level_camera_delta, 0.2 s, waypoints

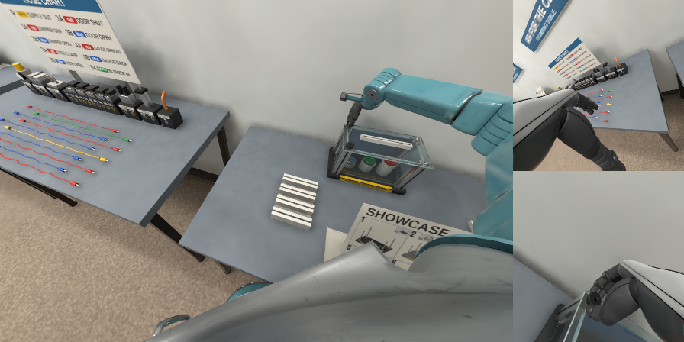R 381 425 580, -1 100 0, 43 1 90, 19, tips 15 30 124, 25 64 126, 6 64 125. L -479 177 141, 0 100 0, 34 0 -94, 96, tips 15 12 123, 21 -106 124, 4 -106 125. Base. Head -20 52. Camera 1389, 0 79 62, 100 0 0

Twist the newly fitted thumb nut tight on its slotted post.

R500499500500550499485t502515496i498490497m500491496 L500500500 B500500500
